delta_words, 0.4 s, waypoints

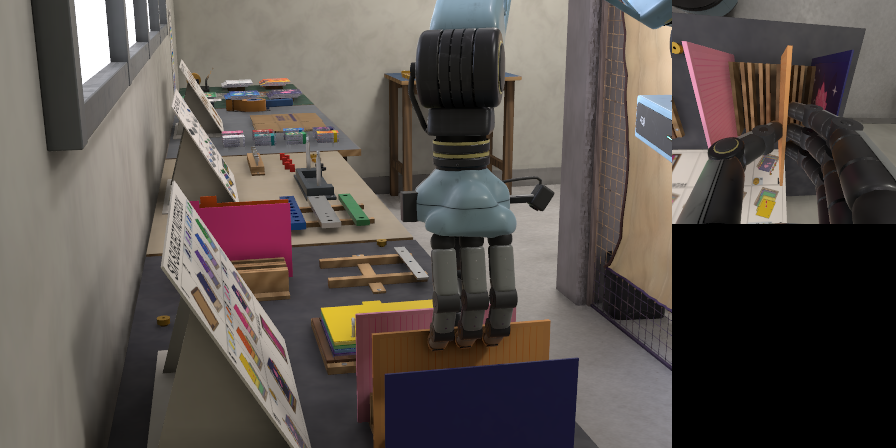R 129 357 901, 1 100 -6, 15 -6 -99, 0, tips 0 -12 175, 30 11 177, 0 11 177, -30 11 178. Camera 526, -1 26 97, 100 2 0

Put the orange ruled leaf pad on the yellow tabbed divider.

R left 4 up 123 away 29 tipnear 8 cw 21 tipright 3t500520490i500489495m500490496r500489495
